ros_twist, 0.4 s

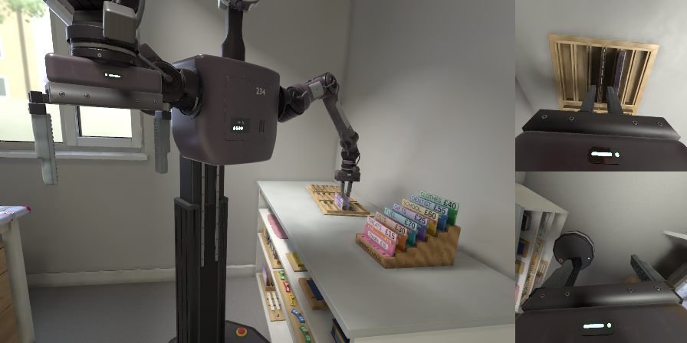R 319 -382 1135, 0 0 -100, 0 -100 0, 110. L 81 706 862, 0 0 -100, -70 -71 0, 20. Base. Camera 664 -463 1198, -71 68 -19, 68 73 4

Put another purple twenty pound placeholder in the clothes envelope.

right_twist: {linear: {x: 0.000, y: 0.000, z: 0.000}, angular: {x: 0.00, y: 0.00, z: 0.00}}
right_gripper: {position: 0.110}
left_twist: {linear: {x: 0.000, y: -0.002, z: -0.003}, angular: {x: 0.00, y: 0.00, z: 0.00}}
left_gripper: {position: 0.000}
cmd_vel: {linear: {x: 0.000, y: 0.000}, angular: {z: 0.000}}
